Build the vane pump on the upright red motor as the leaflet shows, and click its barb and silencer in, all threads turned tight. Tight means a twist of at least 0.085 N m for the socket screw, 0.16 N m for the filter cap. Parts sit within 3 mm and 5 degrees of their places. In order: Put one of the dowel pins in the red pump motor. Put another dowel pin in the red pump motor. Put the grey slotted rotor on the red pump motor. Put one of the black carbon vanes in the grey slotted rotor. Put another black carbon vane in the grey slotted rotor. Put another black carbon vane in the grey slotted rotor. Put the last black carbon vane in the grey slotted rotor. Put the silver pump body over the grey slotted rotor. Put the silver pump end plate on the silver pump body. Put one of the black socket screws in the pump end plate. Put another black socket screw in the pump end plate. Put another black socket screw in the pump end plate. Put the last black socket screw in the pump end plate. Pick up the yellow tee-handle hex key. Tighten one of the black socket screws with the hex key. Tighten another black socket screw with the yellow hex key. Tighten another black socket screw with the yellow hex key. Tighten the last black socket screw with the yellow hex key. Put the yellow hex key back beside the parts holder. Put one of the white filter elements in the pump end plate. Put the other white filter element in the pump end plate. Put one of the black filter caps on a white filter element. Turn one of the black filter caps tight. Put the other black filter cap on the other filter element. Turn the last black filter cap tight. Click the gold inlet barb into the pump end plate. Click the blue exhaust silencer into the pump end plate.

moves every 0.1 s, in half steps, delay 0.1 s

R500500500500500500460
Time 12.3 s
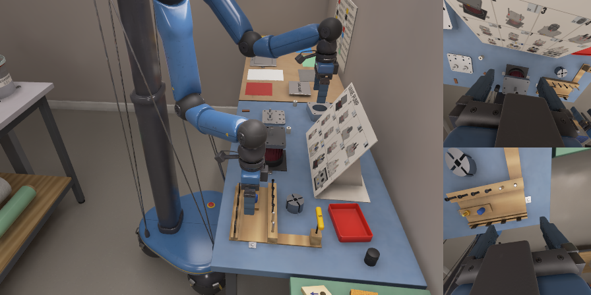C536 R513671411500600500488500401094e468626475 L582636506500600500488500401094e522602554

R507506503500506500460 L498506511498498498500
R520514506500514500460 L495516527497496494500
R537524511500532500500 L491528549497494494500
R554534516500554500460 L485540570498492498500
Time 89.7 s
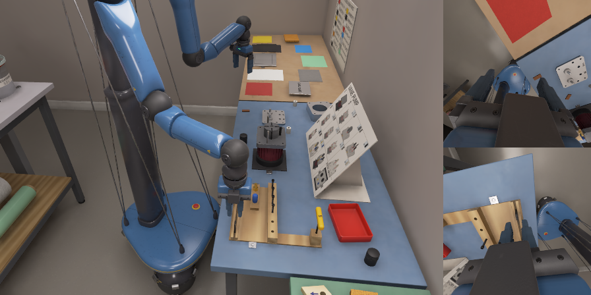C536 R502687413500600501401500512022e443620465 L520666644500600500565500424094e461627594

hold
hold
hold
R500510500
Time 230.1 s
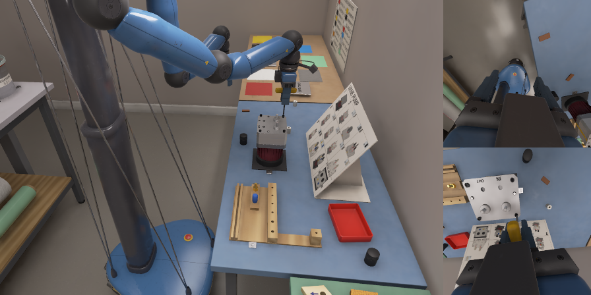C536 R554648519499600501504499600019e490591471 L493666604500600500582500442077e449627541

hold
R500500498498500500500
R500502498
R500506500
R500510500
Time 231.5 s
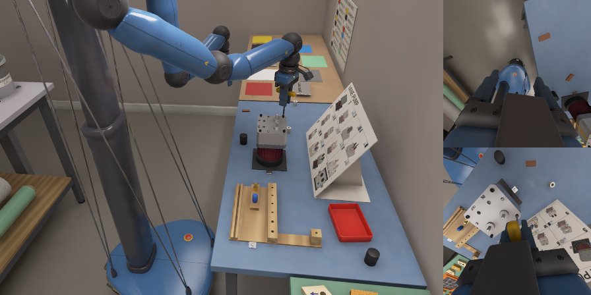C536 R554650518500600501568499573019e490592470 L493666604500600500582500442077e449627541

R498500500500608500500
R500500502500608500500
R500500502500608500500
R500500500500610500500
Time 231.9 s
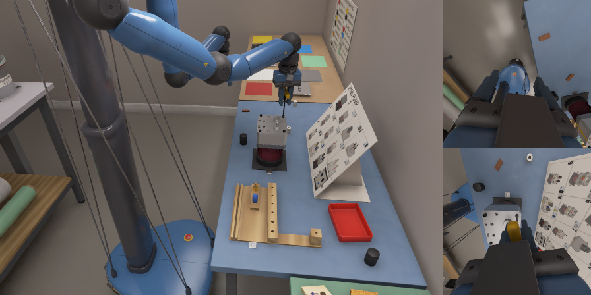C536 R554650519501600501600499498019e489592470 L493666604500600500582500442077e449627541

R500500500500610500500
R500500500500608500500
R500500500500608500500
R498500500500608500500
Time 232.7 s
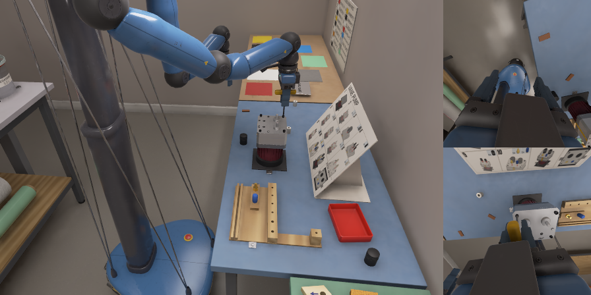C536 R554650519501600498488499401019e489592471 L493666604500600500582500442077e449627541

R500500500500608500500
R500500500500608500500
R500500500500608500500
R500500500500608500500
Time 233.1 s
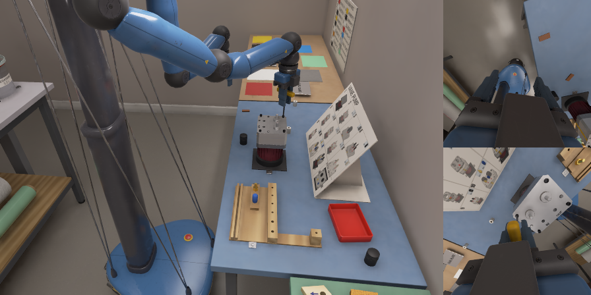C536 R554650519500600498418499443019e490591471 L493666604500600500582500442077e449627541

R498500500500608500500
R498500500500610498500
R498500500500610500500
R500500500500600500500
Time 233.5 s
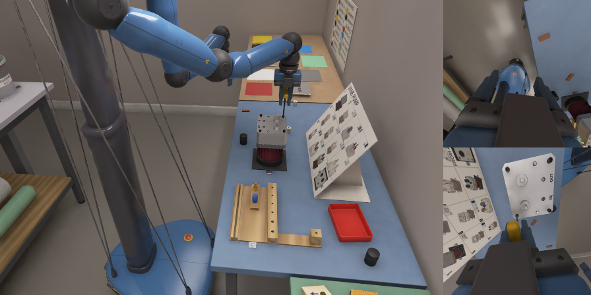C536 R554650519499600499403500523019e490591471 L493666604500600500582500442077e449627541

R500494500500558500500
R500490500500506500500
R500490500500450500500
R498496500500406500500
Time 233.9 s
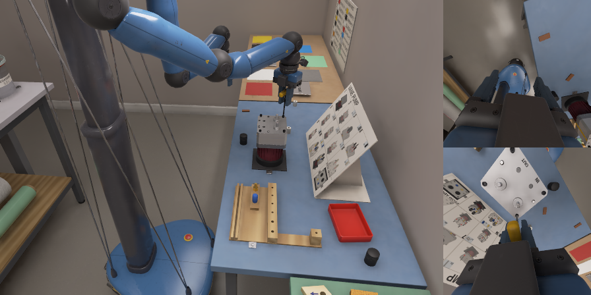C536 R554649519499600499421500561019e490590471 L493666604500600500582500442077e449627541

R498498500500390500500
R500500500500388500500
R500500500500386502500
R500500500500386502500
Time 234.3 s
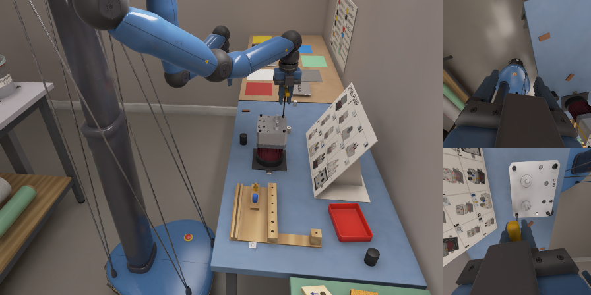C536 R554648519500600499401500488019e490591472 L493666604500600500582500442077e449627541

R500498500500388500500
R500498498500388500500
R500498498500386500500
R500500500500386500500
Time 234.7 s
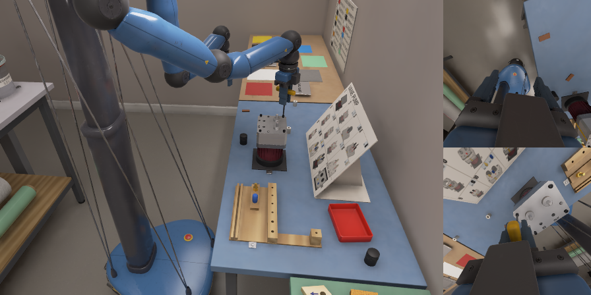C536 R554648519501600498446499416019e490591471 L493666604500600500582500442077e449627541

R500500500500386500500
R498500500500386502500
R500500498500388502500
R500500498500388500500
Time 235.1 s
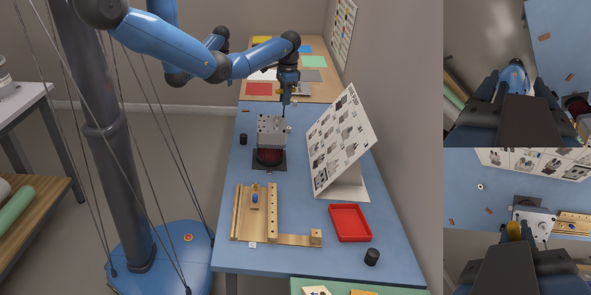C536 R554648519501600500530499405019e489592471 L493666604500600500582500442077e449627541

R500498500500386500500
R498498500500386500500
R500498500500386500500
R500500500500386500500
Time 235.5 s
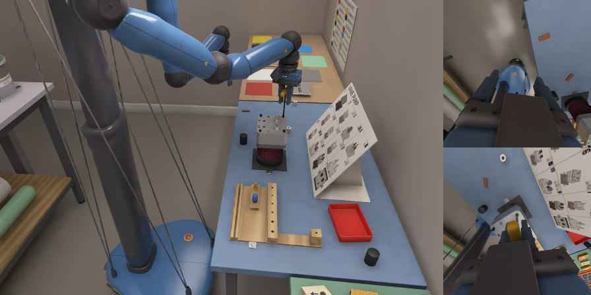C536 R554648519501600500592499462019e489592471 L493666604500600500582500442077e449627541

R500498500500386500500
R500500500500386500500
R500500500500388500500
R498498500500388500500
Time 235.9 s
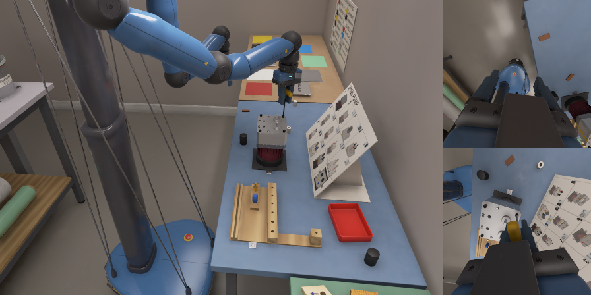C536 R554648519500600501588500547019e489592471 L493666604500600500582500442077e449627541

R498500500500386500500
R500502500500394500500
R500506500500436500500
R500508500500478500500
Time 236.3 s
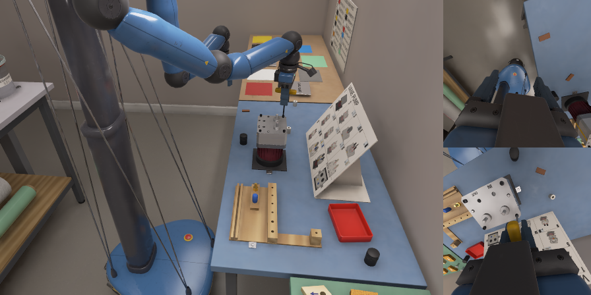C536 R554649519499600500524500597019e490591471 L493666604500600500582500442077e449627541

hold
hold
hold
R500500500500548500500
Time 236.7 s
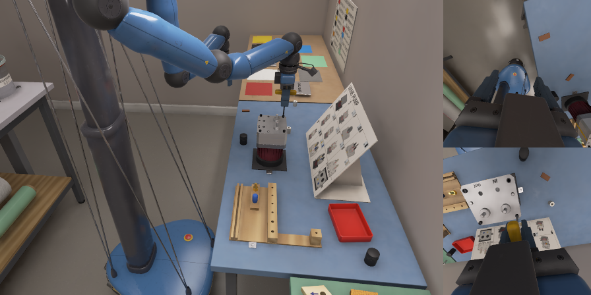C536 R554650519499600500514500599019e490591471 L493666604500600500582500442077e449627541

R500500500502598500500
R500500500502614500500
R500500500500614500500
R500500500500614500500
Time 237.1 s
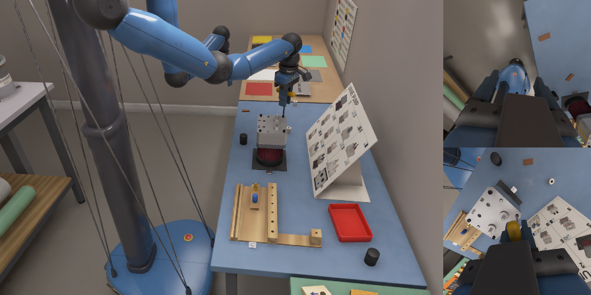C536 R554650519500600501575499567019e490592470 L493666604500600500582500442077e449627541

R500500500500614500500
R500500500500614500500
R500500500500614500500
R500500500500614500500
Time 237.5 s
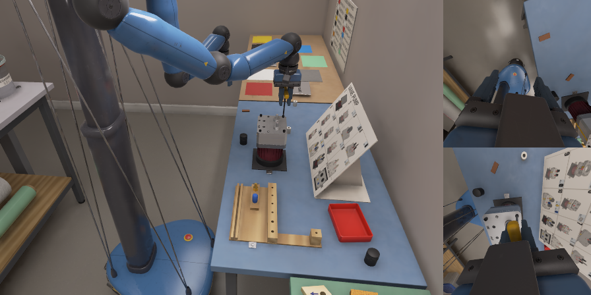C536 R554650519501600501599499485019e489592470 L493666604500600500582500442077e449627541

R500500500500614500500
R500500500500614498500
R500500500500614498500
R500500500500614500500
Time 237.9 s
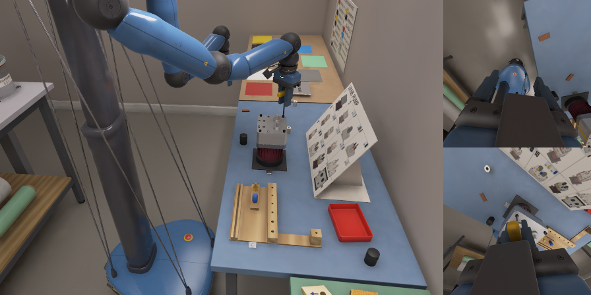C536 R554650519501600499552499414019e489592471 L493666604500600500582500442077e449627541

R500500500500616500500
R500500500500614500500
R500500500502614500500
R498500500502614498500
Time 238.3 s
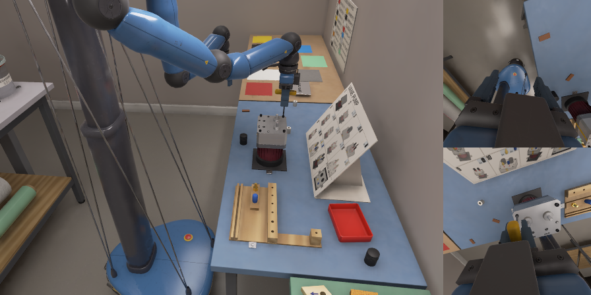C536 R554650519500600499467499406019e490591471 L493666604500600500582500442077e449627541

R498500500500614498500
R500500500500614500500
R500500500500614500500
R500500500500614500500
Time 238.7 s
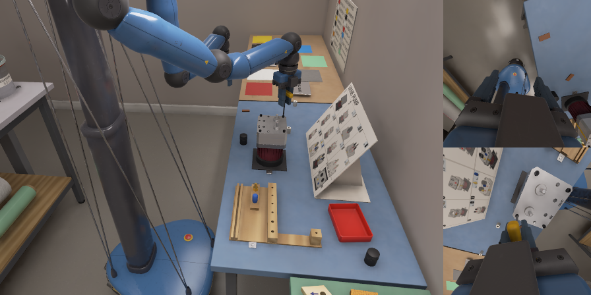C536 R554650518500600499406499466019e490591471 L493666604500600500582500442077e449627541

R500500500500614500500
R500500500500614500500
R500500500500606500500
R500494500500562500500
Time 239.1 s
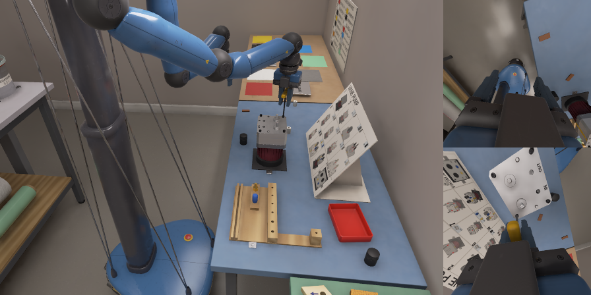C536 R554650519499600499413499550019e490590471 L493666604500600500582500442077e449627541

R498490500500508500500
R498490500500450500500
R500496500500406500500
R500498500500390500500
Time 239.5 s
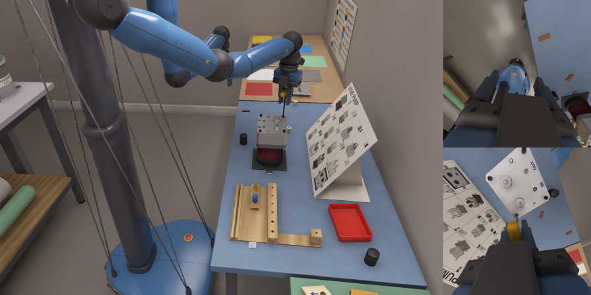C536 R554649519499600499409499541019e490591471 L493666604500600500582500442077e449627541

R500498500500388500500
R500500500500388500500
R500500498500386500500
R500500498500386500500
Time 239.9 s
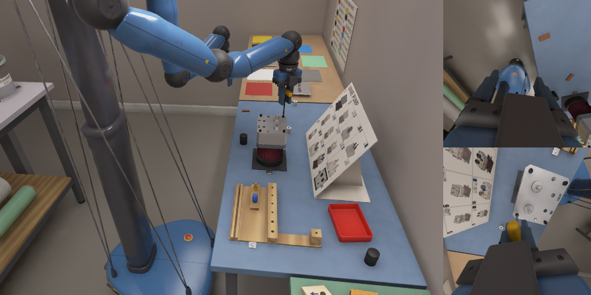C536 R554649519500600498410499457019e490591472 L493666604500600500582500442077e449627541

R500498500500386502500
R498498500500386502500
R500500500500386500500
R500500500500388500500
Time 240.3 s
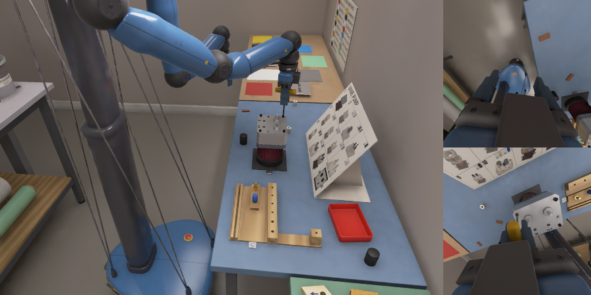C536 R554649519501600499476499403019e489591471 L493666604500600500582500442077e449627541

R500498500500388500500
R500500498500386500500
R500500498500386500500
R500498500500386500500
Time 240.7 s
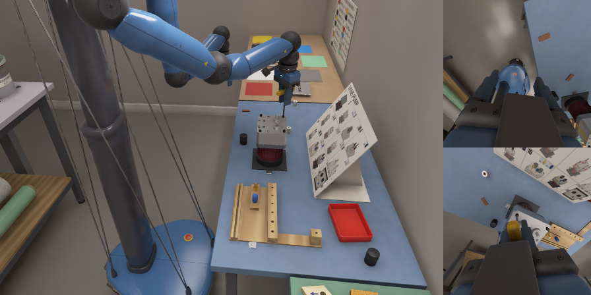C536 R554649518501600500559499419019e489592471 L493666604500600500582500442077e449627541

R500498500500386500500
R500500500500386500500
R498500500500388500500
R498498500500388500500
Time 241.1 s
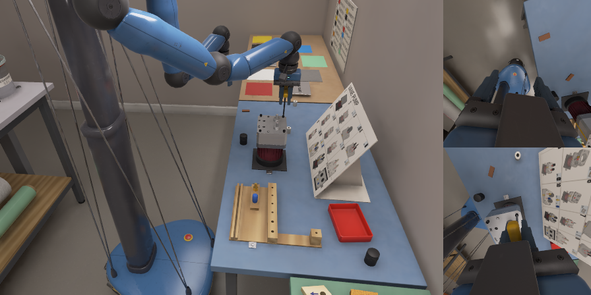C536 R554649518501600501600499494019e489592470 L493666604500600500582500442077e449627541

R500498500500386500500
R500498500500386500500
R500500500500386500500
R500500500500386500500
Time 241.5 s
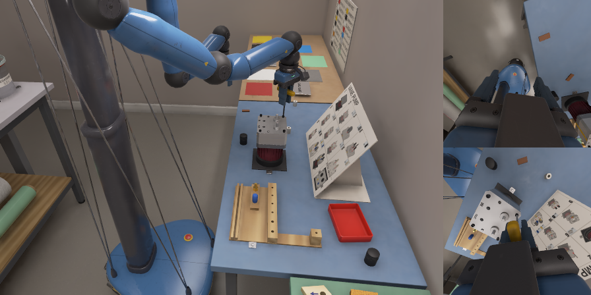C536 R554648519500600501569499572019e489592470 L493666604500600500582500442077e449627541

R500502500500394500500
R498506500500436500500
R498508500500478500500
hold
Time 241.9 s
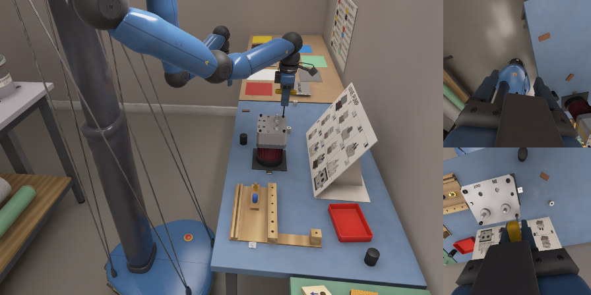C536 R554649519499600500514500599019e490591471 L493666604500600500582500442077e449627541

R500502500
hold
hold
R500500500500550500500
R500500500500598500500
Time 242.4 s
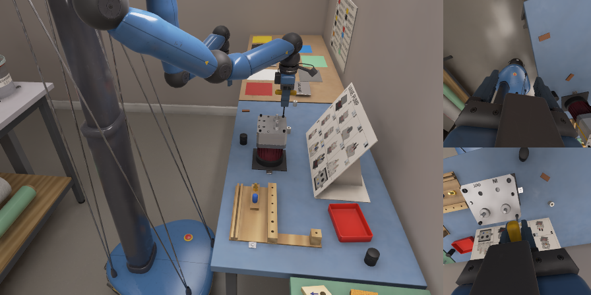C536 R554650519499600501514500599019e490591471 L493666604500600500582500442077e449627541

R500500500500612500500
R500500500500614500500
R500500500500614500500
R498500500500614500500
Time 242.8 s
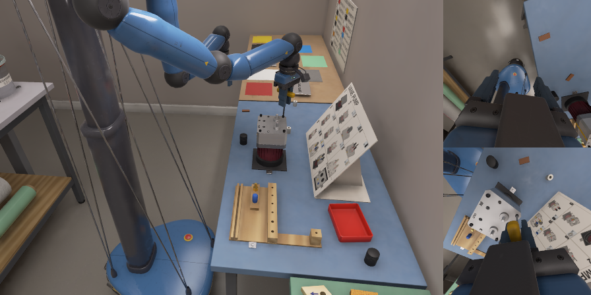C536 R554650518500600501581500558019e490592470 L493666604500600500582500442077e449627541

R498500500500614498500
R500500500500616500500
R500500500500616500500
R500500500500614500500
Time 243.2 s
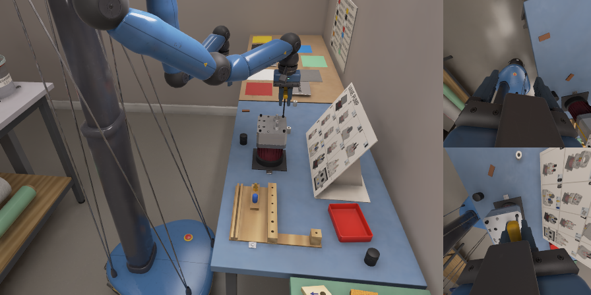C536 R554650519501600500597499474019e489593470 L493666604500600500582500442077e449627541

R500500500500614500500
R500500500500614500500
R500500500500614500500
R500500500500614500500
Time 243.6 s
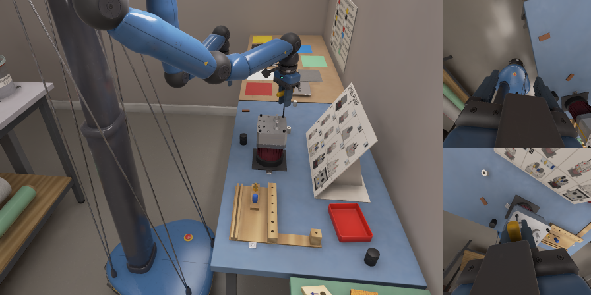C536 R554650519501600499541499409019e489592471 L493666604500600500582500442077e449627541

R500500500500614500500
R500500500500614498500
R498500500500614498500
R500500500502614500500
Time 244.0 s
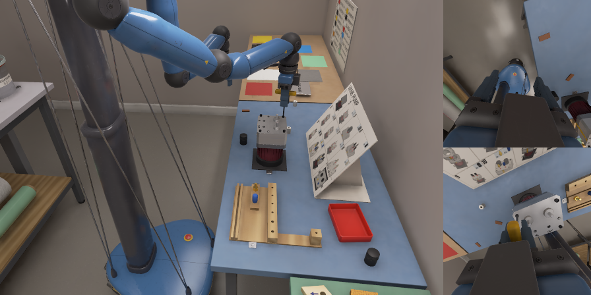C536 R554650519500600498456499410019e490591471 L493666604500600500582500442077e449627541

R500500500502614500500
R500500500500614500500
R498500500500614500500
R498500500500614500500
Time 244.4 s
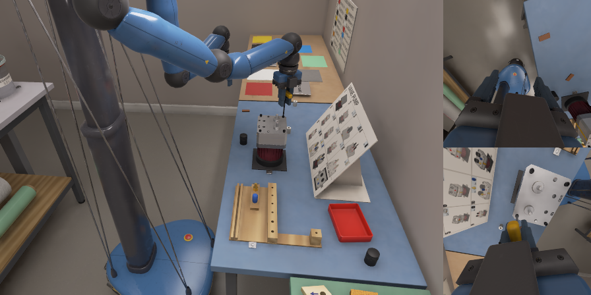C536 R554650518499600499403499476019e490591471 L493666604500600500582500442077e449627541

R500500500500614500500
R500500500500606500500
R500494500500562500500
R498490500500508500500
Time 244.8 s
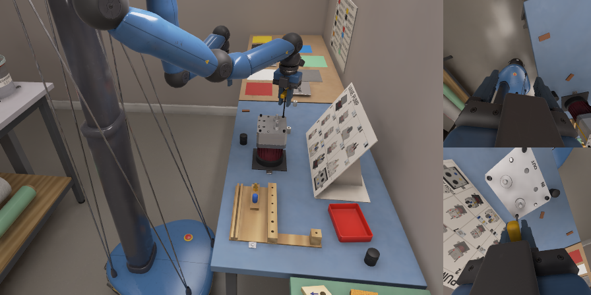C536 R554650518499600500418499558019e490591471 L493666604500600500582500442077e449627541

R498490500500450500500
R500496500500406500500
R500498500500390500500
R500498500500388500500
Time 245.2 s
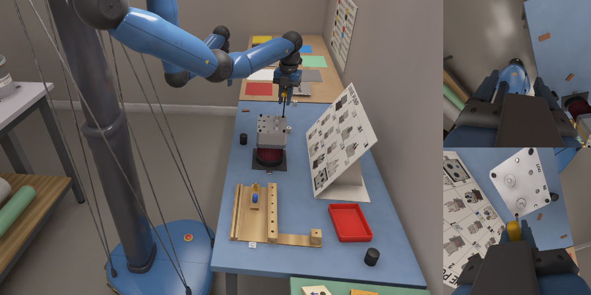C536 R554649519499600499405499530019e490591471 L493666604500600500582500442077e449627541

R500500500500388500500
R500500500500386500500
R500500498500386500500
R500500498500386500500
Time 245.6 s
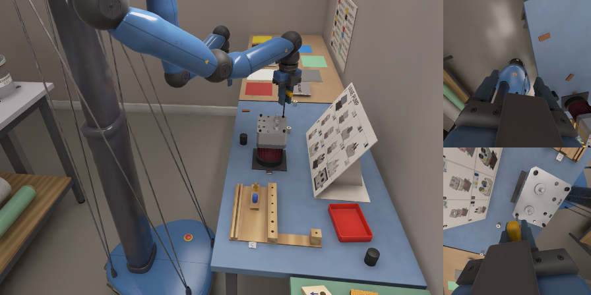C536 R554649519500600499415499447019e490591471 L493666604500600500582500442077e449627541

R500498500500386500500
R500498500500388500500
R498500500500388500500
R500500500498386500500
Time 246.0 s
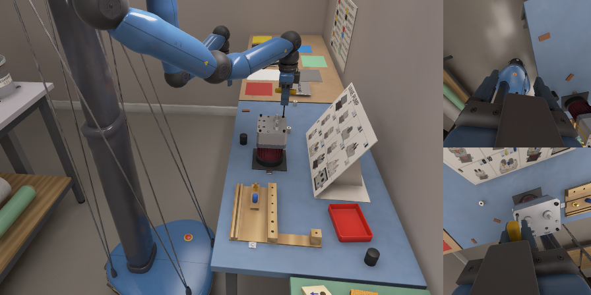C536 R554649519501600499486499401019e489592471 L493666604500600500582500442077e449627541

R500500500498386500500
R500498500500386502500
R500500498500386502500
R500498498500388500500
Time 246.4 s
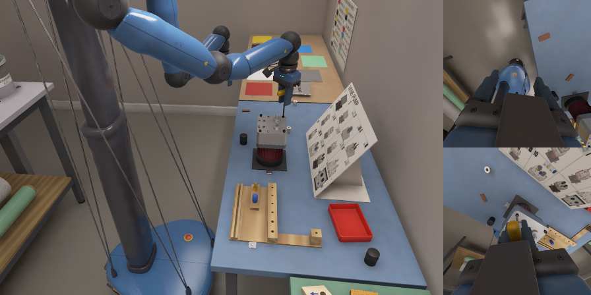C536 R554649519501600500568499426019e489592471 L493666604500600500582500442077e449627541

R498498500500388500500
R498500500500386500500
R500500500500386500500
R500498500500386500500
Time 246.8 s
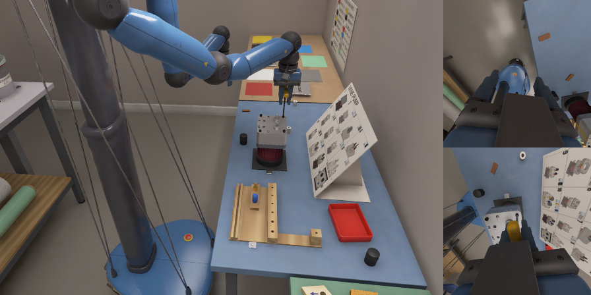C536 R554649519501600500600499504019e489592471 L493666604500600500582500442077e449627541

R500498500500386500500
R500500500500386502500
R500500500500386502500
R500500500500396500500
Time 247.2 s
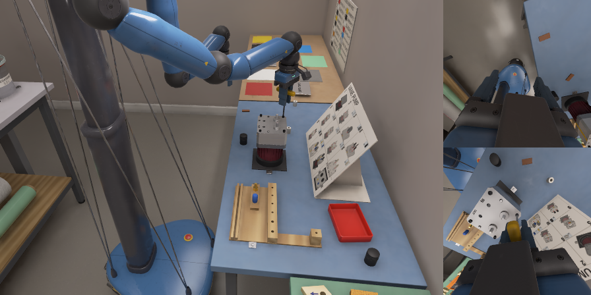C536 R554649519499600501560500580019e490591471 L493666604500600500582500442077e449627541

R500506500500436500500
R498508500500478500500
hold
R500502500
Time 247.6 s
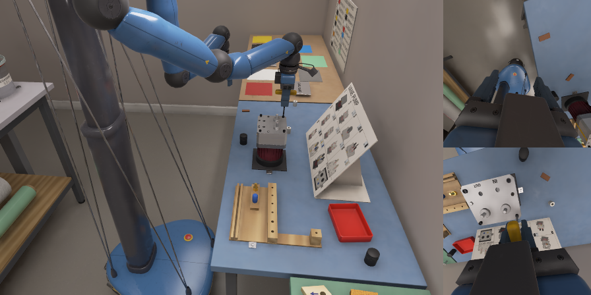C536 R554650519499600500514500599019e490591471 L493666604500600500582500442077e449627541

hold
hold
R500500500502548500500
R500500500500596500500
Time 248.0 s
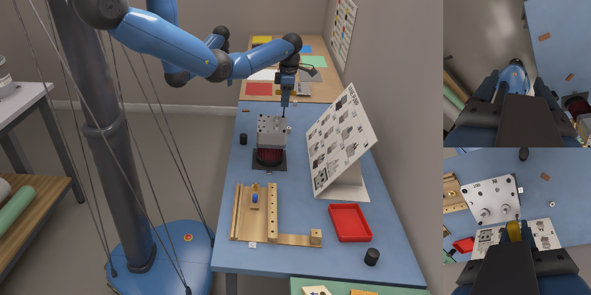C536 R554650519499600500514500599019e490591471 L493666604500600500582500442077e449627541

R500500500500612500500
R500500500500614498500
R500500500500616498500
R500500500500614500500
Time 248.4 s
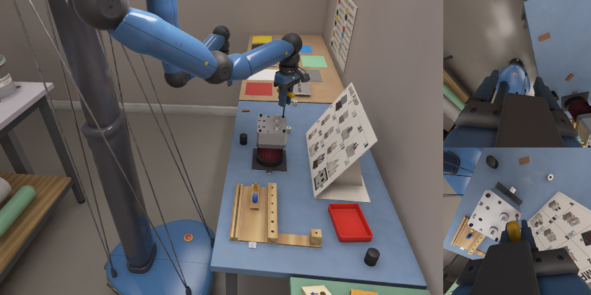C536 R554650519500600501581500558019e489592470 L493666604500600500582500442077e449627541

R500500500500614500500
R500500500500614500500
R500500500500614500500
R500500500500614500500
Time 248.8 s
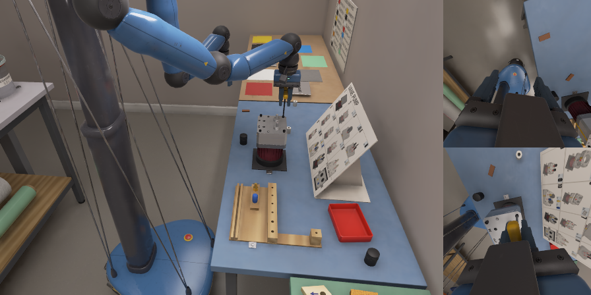C536 R554650519501600500597499475019e489592471 L493666604500600500582500442077e449627541

R500500500500614500500
R498500500500614498500
R498500500500614498500
R500500500500614500500
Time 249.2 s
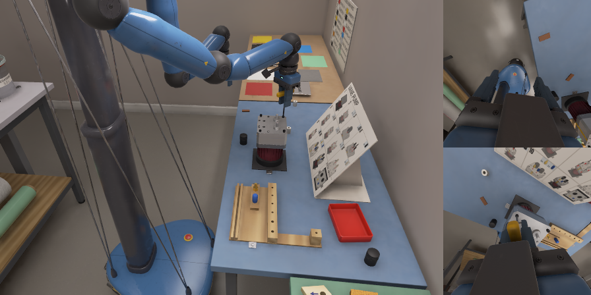C536 R554650519501600499542499409019e489592471 L493666604500600500582500442077e449627541

R500500498502614500500
R500500498502614500500
R500500500500614500500
R500500500500614500500
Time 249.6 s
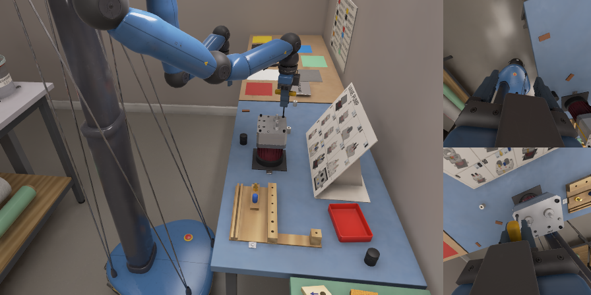C536 R554650518501600499457500410019e489592471 L493666604500600500582500442077e449627541

R498500500500614500500
R498500500500614500500
R500500500500614500500
R500500500500616500500
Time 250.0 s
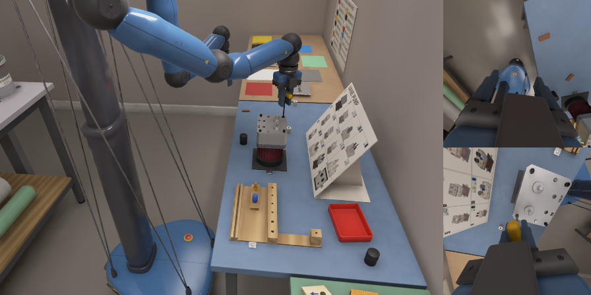C536 R554650518500600499403499476019e490591471 L493666604500600500582500442077e449627541

R500500500500616500500
R498500500500606500500
R498494500500562500500
R500490500500506500500
